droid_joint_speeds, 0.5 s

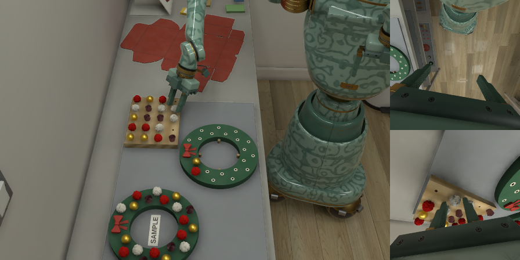R joints 81 101 -101 111 72 -51 70, 383 -577 59, 36 -21 -91, 50 87 0, 37. L joints 132 19 -94 118 150 -100 126, 348 28 311, 0 0 -100, 0 100 0, 110. Torso joints 259. Base. Camera 1393 -209 1105, -65 -19 -74, -28 96 0

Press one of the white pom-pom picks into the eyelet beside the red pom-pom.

[-0.02, -0.02, -0.02, -0.02, -0.04, 0.03, 0.02, 0.72, 0.00, 0.00, 0.00, 0.00, 0.00, 0.00, 0.00, 0.00, 0.000, 0.000, 0.000, 0.000]
